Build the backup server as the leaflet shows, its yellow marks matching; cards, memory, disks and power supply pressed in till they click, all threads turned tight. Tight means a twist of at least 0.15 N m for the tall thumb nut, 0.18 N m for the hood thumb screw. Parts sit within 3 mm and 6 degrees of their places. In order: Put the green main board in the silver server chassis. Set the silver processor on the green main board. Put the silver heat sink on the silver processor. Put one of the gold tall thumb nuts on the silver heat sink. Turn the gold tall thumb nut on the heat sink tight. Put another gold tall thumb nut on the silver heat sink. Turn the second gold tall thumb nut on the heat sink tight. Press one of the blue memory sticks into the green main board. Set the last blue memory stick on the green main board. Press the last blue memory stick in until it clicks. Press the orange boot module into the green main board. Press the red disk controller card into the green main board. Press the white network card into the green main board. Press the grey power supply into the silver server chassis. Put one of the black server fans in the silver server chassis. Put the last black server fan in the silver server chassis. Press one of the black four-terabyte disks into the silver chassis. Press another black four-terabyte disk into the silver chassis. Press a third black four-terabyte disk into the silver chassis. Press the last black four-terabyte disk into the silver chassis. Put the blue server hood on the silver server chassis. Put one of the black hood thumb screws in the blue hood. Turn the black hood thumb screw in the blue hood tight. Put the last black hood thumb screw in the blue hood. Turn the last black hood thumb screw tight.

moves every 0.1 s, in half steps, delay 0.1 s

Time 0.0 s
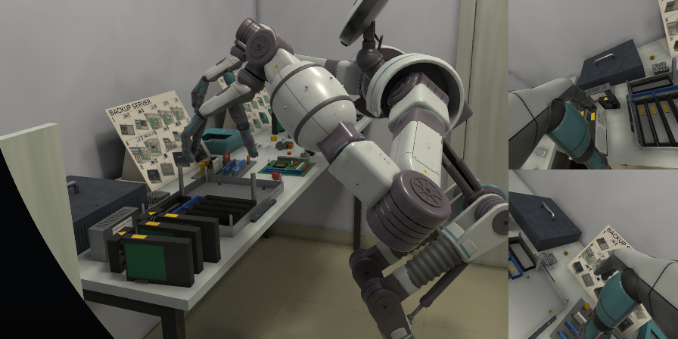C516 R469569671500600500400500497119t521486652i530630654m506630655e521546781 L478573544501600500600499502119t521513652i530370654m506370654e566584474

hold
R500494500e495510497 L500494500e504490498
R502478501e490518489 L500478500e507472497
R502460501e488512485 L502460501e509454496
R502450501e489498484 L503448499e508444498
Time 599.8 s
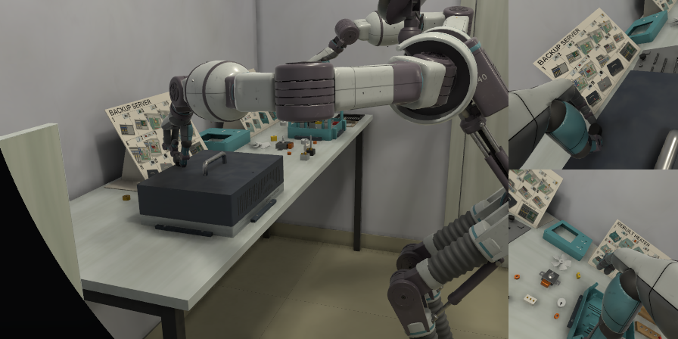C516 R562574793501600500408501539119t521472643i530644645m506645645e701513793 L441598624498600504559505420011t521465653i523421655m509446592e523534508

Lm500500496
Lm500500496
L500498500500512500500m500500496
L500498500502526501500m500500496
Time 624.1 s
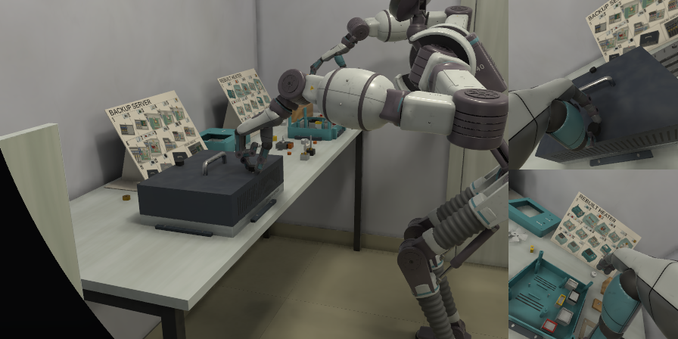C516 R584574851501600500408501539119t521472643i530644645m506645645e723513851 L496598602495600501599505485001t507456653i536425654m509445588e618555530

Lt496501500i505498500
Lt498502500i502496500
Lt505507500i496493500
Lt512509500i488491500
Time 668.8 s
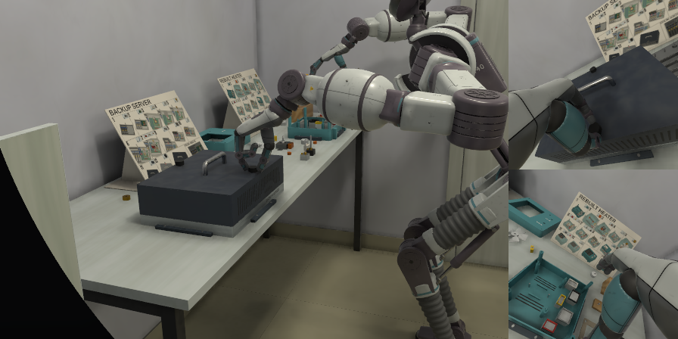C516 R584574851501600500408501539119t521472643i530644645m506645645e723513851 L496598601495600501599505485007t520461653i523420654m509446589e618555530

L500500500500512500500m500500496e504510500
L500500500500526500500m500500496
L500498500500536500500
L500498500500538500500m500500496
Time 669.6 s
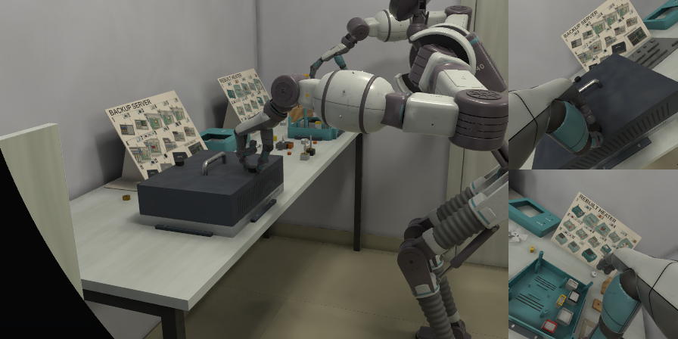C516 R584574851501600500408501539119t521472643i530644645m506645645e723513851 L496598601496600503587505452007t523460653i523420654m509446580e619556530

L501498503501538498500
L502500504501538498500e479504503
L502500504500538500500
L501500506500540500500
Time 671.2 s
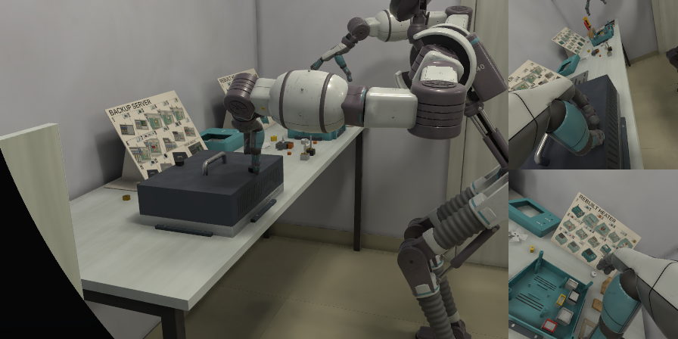C516 R584574851501600500408501539119t521472643i530644645m506645645e723513851 L496598601501600505499505400003t528459652i530425654m509445578e595549535

L492498502500502500500
L492498502
hold
L497502501500500500500
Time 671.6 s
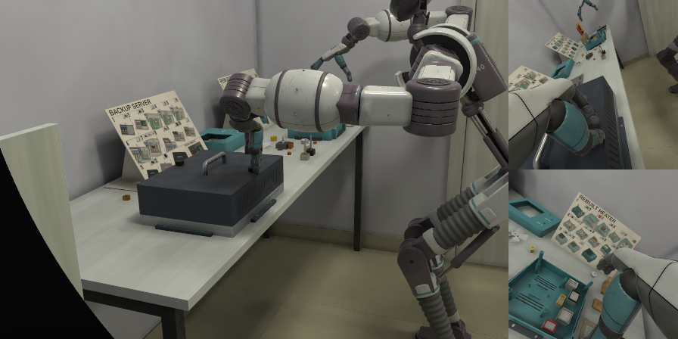C516 R584574851500600500408501539119t521472643i530644645m506645645e723513851 L496598601501600506494506400003t528458652i530426653m509445578e594549535

hold
Lt498470488i499523490
L493500503
Lt499473489
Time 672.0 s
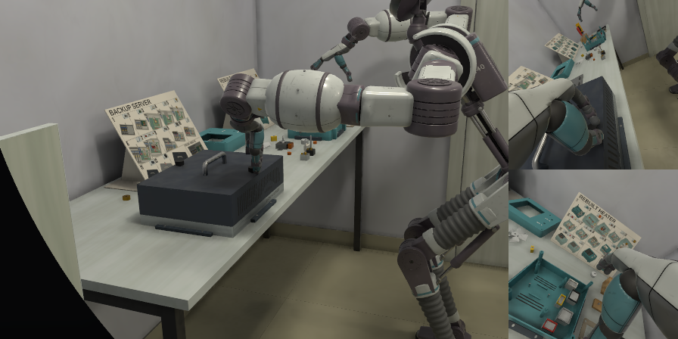C516 R584574851501600500408501539119t521472643i530644645m506645645e723513851 L497598601501600506494506400001t526457652i529427653m509445578e594549535

L491500504t499486496i499511496
L488498504498500499500t500501500i501500500
L486498503i501500500
Li501500500
L492500502500488500500t498499499i500500499
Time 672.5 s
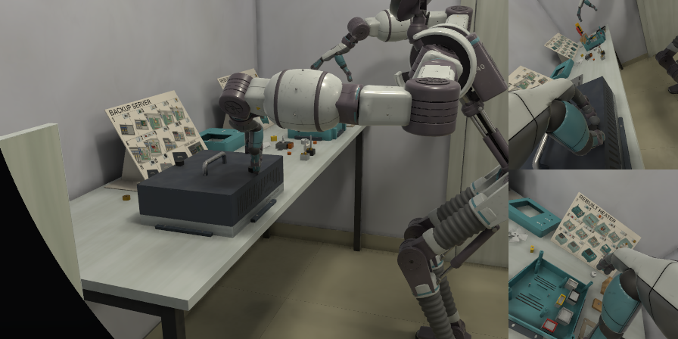C516 R584574851501600500408501539119t521472643i530644645m506645645e723513851 L496598601502600505494506400005t528461653i530425654m509445578e593548535

L494500501500474500500t497499499i500500499
L496500500500464500500t495503499i499495500m500500502
L498500499499460502500t492506500i497491501m500501507
L500502500499460502500t491506500i494489501
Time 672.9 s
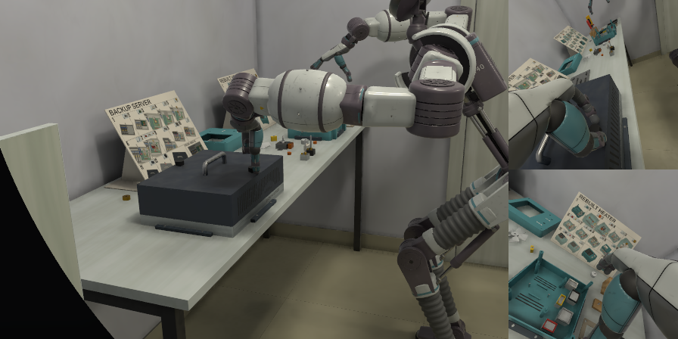C516 R584574851501600500408501539119t521472643i530644645m506645645e723513851 L495598602501600506508506401010t529464653i530422653m509445579e597549534

L501500498500462500500t491506500i495493501m500500507e541518491
L501500498500462500500t498502501i496499501m500500507
L501500498500460500500m500500507
L502500501500462500500i498502500
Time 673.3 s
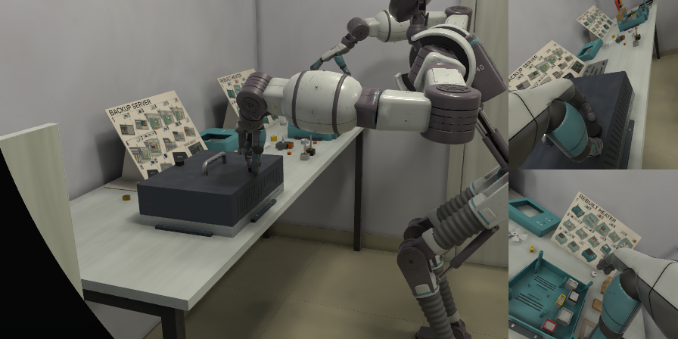C516 R584574851501600499408501539119t521472643i530644645m506645645e723514851 L495598601500600505536505407021t519471653i524413655m509446588e605552532

L504500500502462501500e539514494
L503500499501472503500t501499500
L501498498499486502500
hold
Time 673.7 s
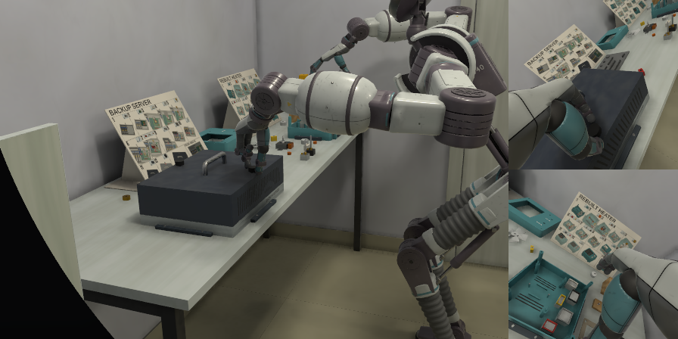C516 R584574851501600500408501539119t521472643i530644645m506645645e723514851 L495598601498600505558505419019t521470653i522414655m509446592e612554531

hold
L499502502t500499500i500501500
L500502500t500496500i500504500
L500502500t500495500i501505500
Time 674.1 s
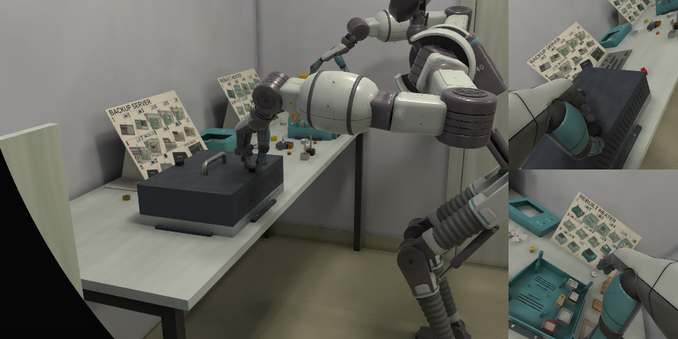C516 R584574851501600500408501539119t521472643i530644645m506645645e723514851 L495598601498600504560504420019t521469653i522415655m509446592e612554531

L500502500t500495500i501505500
L500502500500502500500t500495500i501505500
L500500500502514501500t500499500i500505500
L500500500502528501500t501489497i501512497m500500499
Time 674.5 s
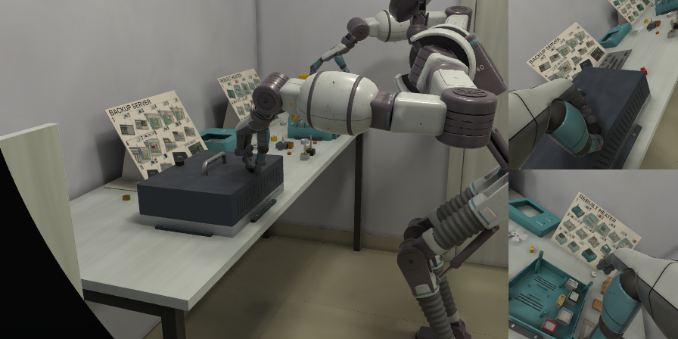C516 R584574851501600500408501539119t521472643i530644645m506645645e723514851 L495598601498600504559505419012t521464654i523419655m509446592e612554531

L500502500500536500500t502476492i504524491m500500496
L500502500498536499500t503466487i506533486
L499500502500536500500m500500496
L499500502500536500500t501467487i506534486m500500496
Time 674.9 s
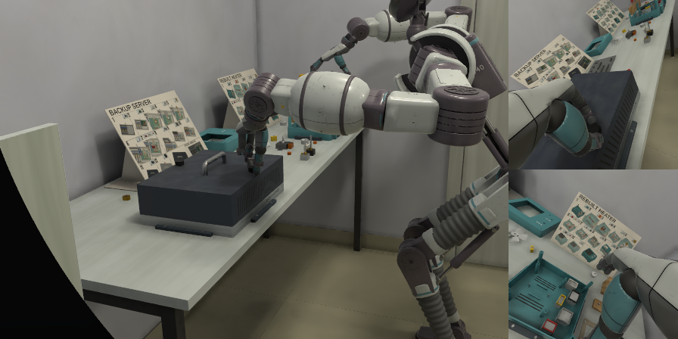C516 R584574851501600500408501539119t521472643i530644645m506645645e723514851 L495598601498600505540505408008t524462653i524421655m509446589e607553532

L499500502500538500500m500500496
L499500502498536499500m500500496
L497500501501522498500
Lt497467487m500500496
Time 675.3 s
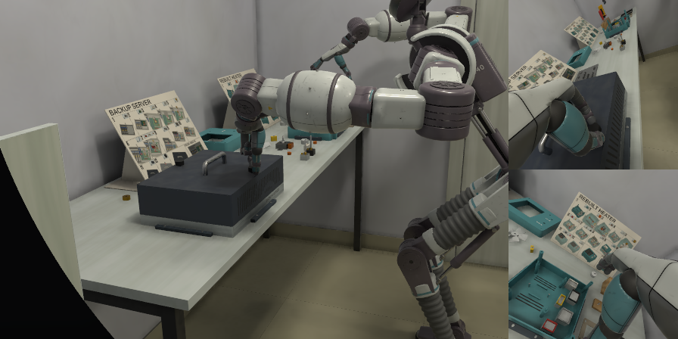C516 R584574851501600500408501539119t521472643i530644645m506645645e723514851 L495598601499600505515505401007t527461653i523422655m509445584e600550533

L502500501500502500500
Lt495467487m500500497
L500500500500504500500m500499498
L500500500500516500500
